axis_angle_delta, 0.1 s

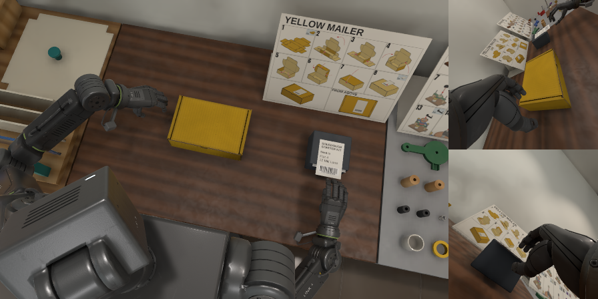R 334 -394 861, 87 0 -50, 50 0 87, 30, tips 12 18 105, 18 60 105, 4 61 105, -10 61 102, -24 63 92. L 435 150 940, 4 -8 -100, -49 87 -9, 50, tips 13 -8 104, 18 -70 106, 4 -71 105, -10 -71 102, -23 -73 92. Base. Camera 104 -131 1830, 28 6 -96, 20 -98 0

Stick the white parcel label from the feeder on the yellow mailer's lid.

right position: 0.5 0.0 -0.1; rotation: -0.10 0.90 -0.42 0.1; gripper: 3.0; thumb: 0.0 0.0 0.0; index: 0.0 0.0 0.0; middle: 0.0 0.0 0.0; little: 0.0 0.0 0.0
left position: 0.0 0.0 0.0; gripper: 5.0; thumb: 0.0 0.0 -0.1; index: 0.0 0.0 0.0; middle: 0.0 0.0 0.0; ring: 0.0 0.0 0.0; little: 0.0 0.0 0.0
base: 0.0 0.0 0.0
